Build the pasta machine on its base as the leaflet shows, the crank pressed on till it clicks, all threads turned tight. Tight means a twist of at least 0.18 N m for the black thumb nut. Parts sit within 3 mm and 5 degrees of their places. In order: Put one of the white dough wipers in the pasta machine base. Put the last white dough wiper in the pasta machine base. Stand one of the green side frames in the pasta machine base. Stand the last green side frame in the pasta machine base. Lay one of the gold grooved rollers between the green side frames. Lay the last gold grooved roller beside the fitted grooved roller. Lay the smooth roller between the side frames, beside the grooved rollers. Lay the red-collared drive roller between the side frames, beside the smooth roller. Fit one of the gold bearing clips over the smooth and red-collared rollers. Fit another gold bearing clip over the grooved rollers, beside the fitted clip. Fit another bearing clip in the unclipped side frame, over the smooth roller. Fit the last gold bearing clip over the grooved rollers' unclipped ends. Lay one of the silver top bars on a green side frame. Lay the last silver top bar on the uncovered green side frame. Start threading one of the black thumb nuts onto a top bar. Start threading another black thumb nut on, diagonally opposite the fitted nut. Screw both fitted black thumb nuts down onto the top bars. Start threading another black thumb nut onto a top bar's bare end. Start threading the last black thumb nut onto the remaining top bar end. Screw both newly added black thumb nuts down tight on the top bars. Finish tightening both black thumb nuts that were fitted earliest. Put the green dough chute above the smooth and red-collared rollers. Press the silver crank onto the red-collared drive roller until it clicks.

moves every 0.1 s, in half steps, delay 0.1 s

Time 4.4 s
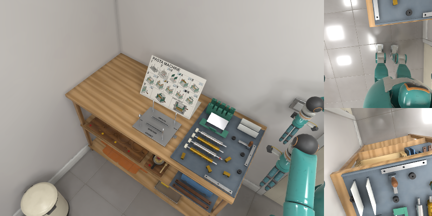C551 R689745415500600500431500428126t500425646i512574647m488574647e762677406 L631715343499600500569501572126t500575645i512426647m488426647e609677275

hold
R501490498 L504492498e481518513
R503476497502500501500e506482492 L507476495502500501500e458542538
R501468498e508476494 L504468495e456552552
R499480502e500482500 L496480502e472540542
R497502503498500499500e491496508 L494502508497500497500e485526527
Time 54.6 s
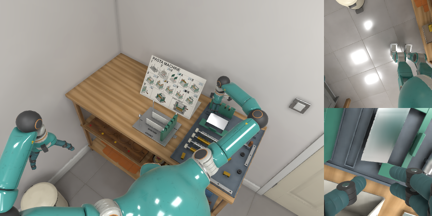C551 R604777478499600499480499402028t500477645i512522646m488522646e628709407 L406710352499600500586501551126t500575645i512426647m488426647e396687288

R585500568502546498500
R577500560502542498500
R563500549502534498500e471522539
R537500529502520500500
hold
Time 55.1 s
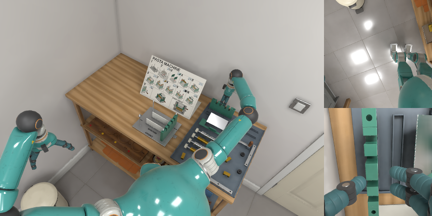C551 R624777493500600500446500416028t500477645i512522646m488522646e622716418 L406710352499600499586501551126t500575645i512426647m488426647e396688288

hold
R500498500500500498500
R500500500
hold
R500504500
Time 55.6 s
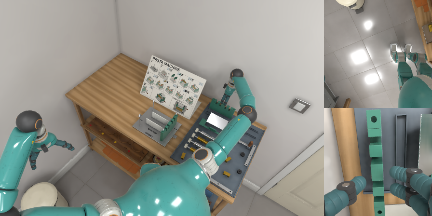C551 R624777493500600500444500417028t500477645i512522646m488522646e621717419 L406710352499600500586501551126t500575645i512426647m488426647e396688288

R500516500
R500532502
R500540502
R500540502
R500534500
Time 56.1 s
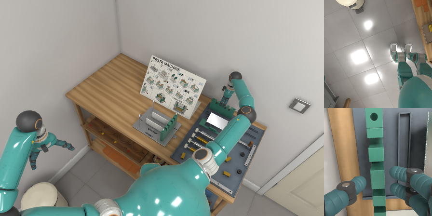C551 R624784494500600500444500417028t500477645i512522646m488522646e621719419 L406710352499600499586501551126t500575645i512426647m488426647e396688288

R500524498
R500512498
R500504500
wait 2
Rt500504500i500496500m500496500
Rt500505500m500495500
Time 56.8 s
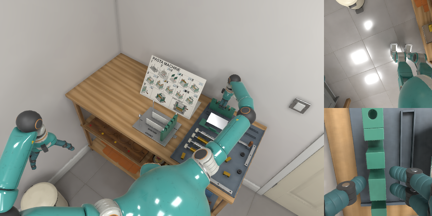C551 R624788494500600500444500417028t500477645i512522646m488522646e621720420 L406710352499600499586501551126t500575645i512426647m488426647e396688288

Rt500505500i500496500
Rt500505500i500495500m500495500
Rt500505500m500495500
Rt500499500i500495500m500495500
Rt500501500i500499500m500499500
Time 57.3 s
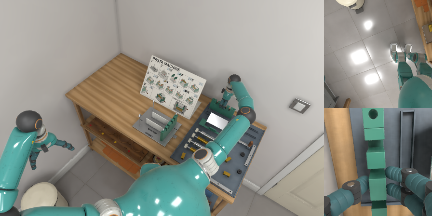C551 R624788494500600500444500417016t500483646i512516647m488515647e621720420 L406710352499600499586501551126t500575645i512426647m488426647e396688288

Rt500509497i500494498m500494498
Rt500518492i500490495m500489495
Rt500522489i500485493m500484493
R500496500
R498468498500498500500i500485494
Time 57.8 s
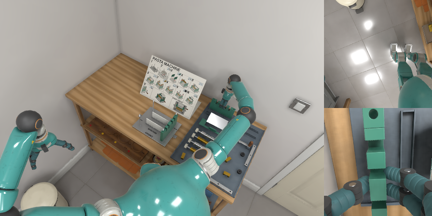C551 R624788494500600500444500417012t500485645i512514646m488514646e621720420 L406710352499600499586501551126t500575645i512426647m488426647e396688288

R494436496m500484493
R484412486502492500500
R467406473500486500500
R447418457500478500500
R431442447500472500500
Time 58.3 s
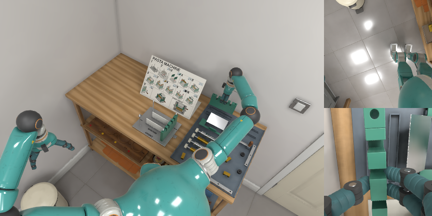C551 R619770490500600500451500413012t500485645i512515646m488514646e623714416 L406710352499600499586501551126t500575645i512426647m488426647e396688288

R421462440498468500500
R417470436498464500500
R415474434500464502500
R415476436500464502500
R413476442498464502500
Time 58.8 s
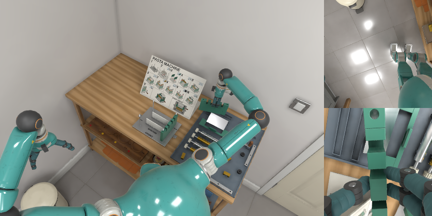C551 R595760472500600501484501401012t500485645i512515646m488514646e629706404 L406710352499600499586501551126t500575645i512426647m488426647e396688288

R409474448498462500500
R401474456498460500500
R399474466498460502500
R398474478498460502500
R396472490500460500500e453520565
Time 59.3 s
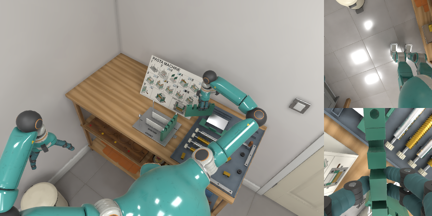C551 R572754461500600500516500401012t500485645i512515646m488514646e626707409 L406710352499600499586501551126t500575645i512426647m488426647e396688288

R394472504500460500500e438518573
R394472514500460502500e426514574
R396474524500462502500
R401474532500464500500
R403474538500464500500e401500556
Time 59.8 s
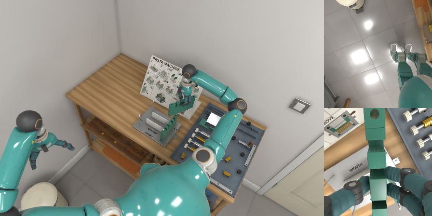C551 R542747466500600500554500416012t500485645i512515646m488514646e603713431 L406710352499600499586501551126t500575645i512426647m488426647e396688288

R403476540500464500500e405480538
R403476542500464500500e401464526
R405478542502466502500e398466520
R409496542502466502500e400486518
R417516538500470500500e406504516
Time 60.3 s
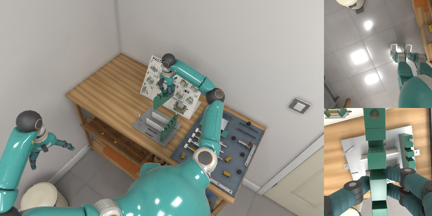C551 R516743477500600499578499438012t500485645i512515646m488514646e576707439 L406710352499600499586501551126t500575645i512426647m488426647e396687287

R447540525500482500500e448518511
R480556510e492524508
R502540502502498502500
R504512498
hold
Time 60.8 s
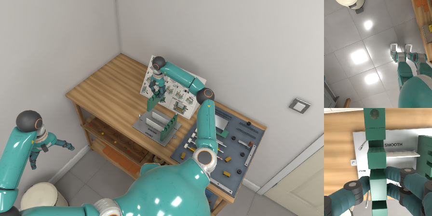C551 R509752480500600499583500445012t500485645i512515646m488514646e571711441 L407710352499600500586501551126t500575645i512426647m488426647e396688288

hold
R474500491498500498500
R450500481498500496500
R433502475498500494500t500519491i500484493m500483492
R435502475
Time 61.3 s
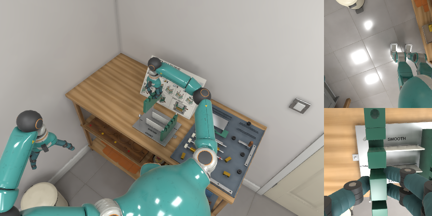C551 R502753478502600498583498445012t500485645i512515646m488514646e566711441 L406710352499600499586501551126t500575645i512426647m488426647e396688288

R456508483498500498500
R482512492
R496516498
R500514498
R500512500
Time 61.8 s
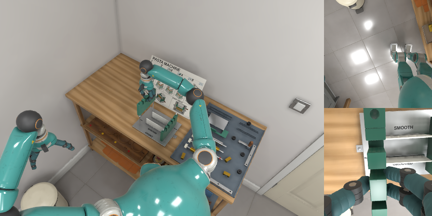C551 R494755474503600497583496445012t500485645i512514646m488514646e557712441 L406710352499600500586501551126t500575645i512426647m488426647e396687288

R500512500500500498500
hold
hold
R502504502
R502498502
R502492502
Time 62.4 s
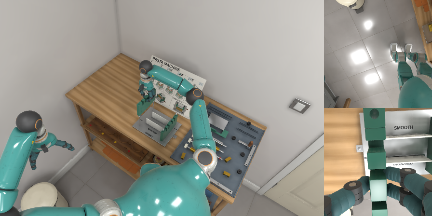C551 R494755474503600498583496445012t500485645i512514646m488514646e557712441 L406710352499600499586501551126t500575645i512426647m488426647e396688288

R502488500
R502488500
hold
hold
hold
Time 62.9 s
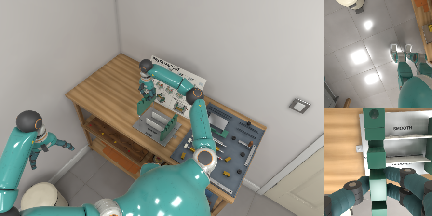C551 R495754475504600497583496445012t500485645i512514646m488514646e557711441 L406710352499600500586501551126t500575645i512426647m488426647e396688288

R500502498502500502500
R502506498502500504500
R502506498
R498502500
R498500498
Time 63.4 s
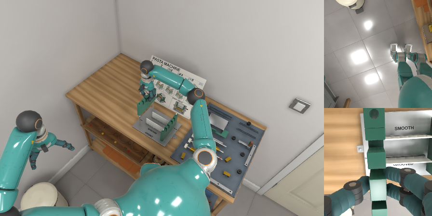C551 R495755474502600499583498445012t500485645i512514646m488514646e558712441 L406710352499600500586501551126t500575645i512426647m488426647e396688288

hold
hold
R502498498
R504498498
R504498500
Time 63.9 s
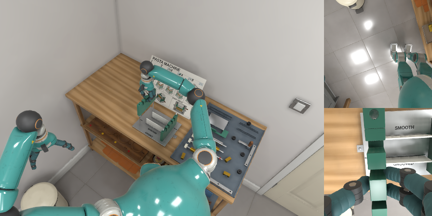C551 R495755474502600499583497445012t500485645i512514646m488514646e559712441 L406710352499600499586501551126t500575645i512426647m488426647e396688288

R502498502
hold
R500500502
hold
R500498502
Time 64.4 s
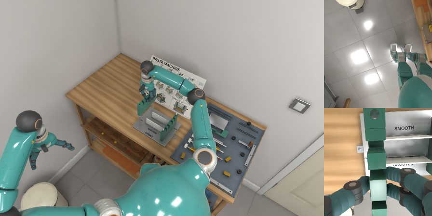C551 R495756475502600498583498445012t500485645i512514646m488514646e559712441 L406710352499600499586501551126t500575645i512426647m488426647e396688288

R498498502
hold
R498498498
hold
R500498496
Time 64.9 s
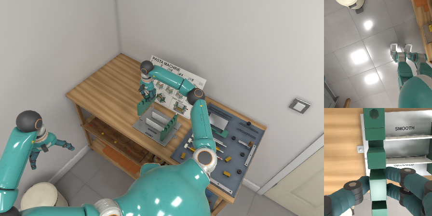C551 R495756475502600498583497445012t500485645i512514646m488514646e558712441 L406710352499600499586501551126t500575645i512426647m488426647e396688288

R502502498
R502506498
R500504500
hold
hold
